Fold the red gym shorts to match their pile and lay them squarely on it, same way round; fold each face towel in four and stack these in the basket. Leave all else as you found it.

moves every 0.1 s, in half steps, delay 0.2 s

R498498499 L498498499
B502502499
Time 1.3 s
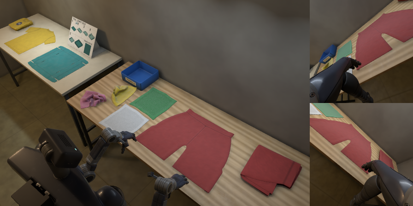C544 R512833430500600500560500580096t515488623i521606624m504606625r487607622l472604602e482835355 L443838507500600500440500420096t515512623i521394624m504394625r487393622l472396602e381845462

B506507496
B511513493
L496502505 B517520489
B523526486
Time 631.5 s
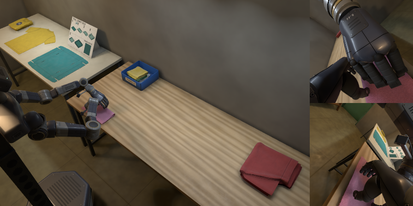C544 R360867610512597519426497567057t515511624i521582625m504583625r488583621l472585609e391804511 L376867628513598512421503561057t515490624i521418625m504417625r487417622l472415610e280823611

R498512499 L497510501
R498510499 L498510499
R498506499 L499508497
hold
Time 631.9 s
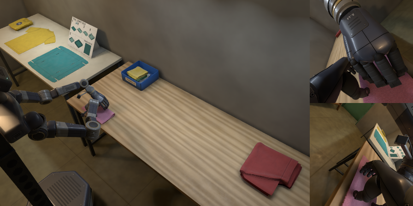C544 R360870610512597519426497567057t515511624i521582625m504583625r488583621l472585609e390805511 L376870628513598512421503561057t515490624i521418625m504417625r487417622l472415610e280823611

Rt501500500
Ri500501500 Li501499500
hold
Lt500499500
hold
Rt501505500i500496500m500496500r500496500l500495500 Lt500495500i500504500m500504500r500504500l501503500
Ri500495500m500495500r500495500 Lt500494500i500505500m500505500r500505500
Rr500495500l500495500 Lm500505500r500505500l500503499
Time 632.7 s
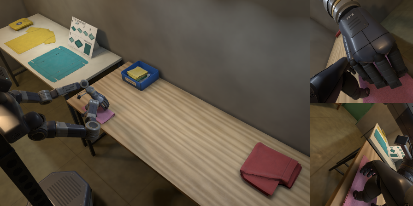C544 R360870610513597519426497567056t515511624i521582625m504582625r488583621l473584609e390805511 L376870628513598512421503561057t515490624i521418625m504418625r487417622l472415610e280823611

Rt500505500i500495500m500495500r500495500l500495500 Lt500495500i500505500m500505500r500505500l500503499
Rt500505500i500495500m500495500r500495500l500495500 Lt500495500i500505500m500505500r500505500l500503500
Rm500495500r500495500l500495500 Li500505500m500505500r500505500l500506500
Rt501505500i500496500m500495500r500495500l500495500 Lt500496500i500505500m500505500r500506500l500506500
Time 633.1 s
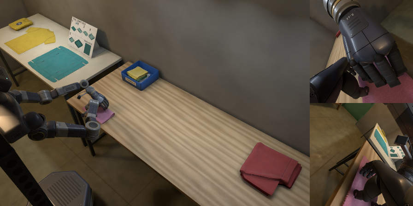C544 R360870610513597519426497567046t514515624i521577625m504576625r488576621l472577609e390805511 L376870627513598512421503561046t515485624i521423625m504424625r487424622l473420609e280823611

Rt501505500i501496500m500495500r500495500l500495500 Lt500496500i500505500m500505500r500506500
Ri501496500m500495500r500495500l500495500 Lt500495500i500505500m500505500r500506500l500505500
Rt501505500i500496500m500495500r500496500l500495500 Li500505500m500505500r500506500l500505500
Rt501505500i500496500m500495500r500496500l500495500 Lt500495500i500506500m500506500r500506500l500505500
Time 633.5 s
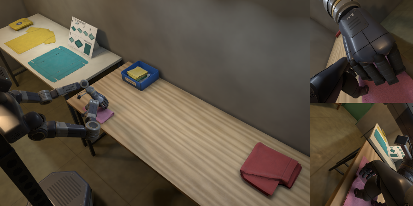C544 R360870610513597519426497567039t514518624i521573625m504570625r488570621l472572609e390805511 L376870627513598512421503561039t515483624i521427626m504429626r487431622l473426609e280823611

Rt501505500i500496500m500495500r500496500l500495500 Lt500495500i500506500m500506500r500506500l500505500
Rt501505500i500496500m500495500r500496500l500495500 Lt500495500i500506500m500506500r500506500l500505500
Rt501506500i500495500m500495500r500496500l500495500 Lt500494500i500507500m500506500r500506500l500505500
Rt500506500i500495500m500495500r500496500l500495500 Lt500494500i500507500m500506500r500506500l500505500
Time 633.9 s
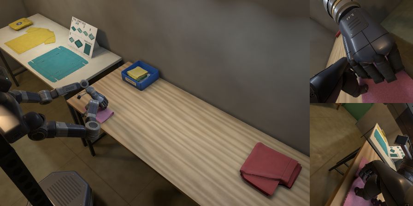C544 R360870610513597519426497567030t514521624i521569625m504565625r488565621l472566609e390805511 L376870627513598512421503561030t515479625i521432626m504436626r487438622l472432609e280823611

Rt500506500i500495500m500495500r500496500l500495500 Lt500493499i500508499m500507499r500506500l500505500
Rt501506500i500495500m500495500r500496500l500495500 Lt500493500i500508499m500507499r500506500l500505500
Rt501507500i500495500m500494500r500496500l500495500 Lt500493500i500507499m500507499r500506500l500505500
Rt501507500i500494500m500494500r500496500l501495500 Lt500494500i500506500m500507499r500506499l500505500
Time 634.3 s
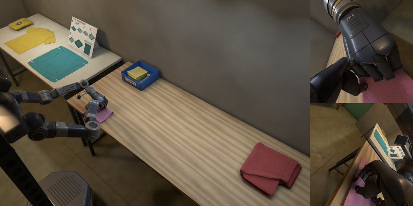C544 R360870610513597519426497567021t514526625i521564626m504559626r488560621l472559609e390805511 L376870627513598512421503561019t515474625i521440626m504442626r487445622l472438609e280823611

Rt501508499i500494499m500494499r500495500l501495500 Lt500492499i500506500m500507499r500505499l500505500
Rt501504499i500493500m500493499r500495500l500495500 Lt500497499i500506499m500507499l500505500
Ri500493500m500492499r500495500l500495500 Li500508499m500507499l500505500
Ri500493500m500498499r500495500 Li500508498l501505500
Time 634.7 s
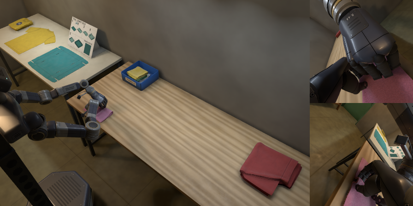C544 R360870610513597519426496567014t514529625i521560626m504555626r488555622l473553609e390805511 L376870627514598512421504561011t515472625i521445626m504446627r487452621l472445609e280823611

Ri500491498r500495500 Lm501503498l501504500
Ri501491498r500495500 Lt500483496i499507497m501506497
Rt501511498i500493498m501495498 Lt502472491i498512494m501508495
Rt502523494i499489496m501492497 Lt503463485i498517492m501511494
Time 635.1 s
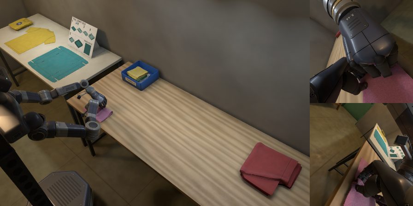C544 R360870611513597519426496567011t515528625i521554626m504554626r488550622l472549609e390805511 L376870627514598512421504561009t516474625i521449626m504449626r487453621l473450609e280823611

Rt503534487i498484492m501488495 Lt503465486
Rt504537485i498483492m501488495
Lm501512494
R497506497m500488494 Lt503466486i498518492
